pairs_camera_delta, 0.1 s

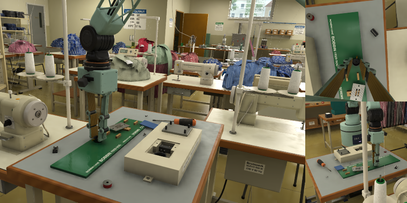R -202 116 907, -6 96 28, -81 -21 55, 32. Base. Camera 417, 5 -96 -28

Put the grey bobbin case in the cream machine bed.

position x=+0 y=-7 z=-2 grip=-31
